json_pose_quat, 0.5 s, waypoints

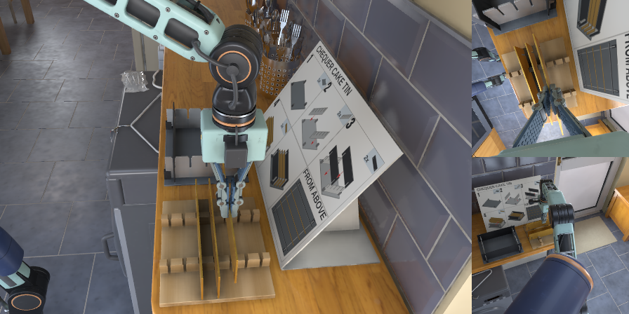R 626 -132 106, 0 1 -100, 100 -1 0, 2. Base. Camera 551 -622 604, 13 78 -62, 99 -13 5
{"arm": {"position": [0.626, -0.132, 0.106], "rotation": [0.002, -0.710, -0.704, -0.004], "gripper": 0.002}, "base": [0.000, 0.000, 0.000]}

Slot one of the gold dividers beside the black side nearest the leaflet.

{"arm": {"position": [0.629, -0.040, 0.145], "rotation": [0.003, -0.710, -0.704, -0.005], "gripper": 0.000}}
